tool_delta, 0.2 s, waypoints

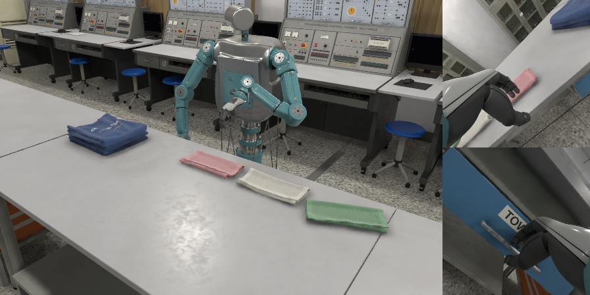R -346 1011 1927, -37 79 -49, -48 -62 -63, 28, tips 15 26 124, 21 69 125, 4 68 125. L 26 676 1712, -11 98 -14, 62 17 77, 50, tips 15 -14 124, 21 -79 125, 4 -79 126. Base. Camera 1598, 0 42 91, 100 0 0

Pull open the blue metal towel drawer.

R500500506500500500501t500500500i500499500m500501499 L500500500500500500501t500500500i500500500m500500500 B500500500
